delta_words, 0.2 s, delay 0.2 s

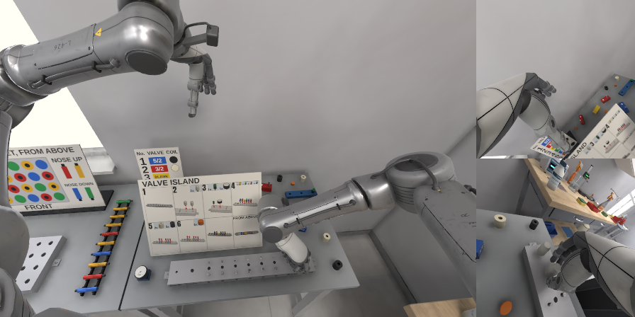R 184 708 248, -1 100 0, 74 0 -68, 30, tips 15 28 134, 26 74 135, 7 74 135, -11 43 71. L -87 228 456, 0 100 0, -18 0 -98, 104, tips 9 10 133, 25 -112 135, 6 -113 135, -11 -113 131. Base. Head 11 43. Camera 767, 0 69 73, 100 0 0

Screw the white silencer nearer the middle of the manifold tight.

R left 1 ccw 35 tipright 1 open 1t500500500i500500500r500500500 L right 0 tipaway 0
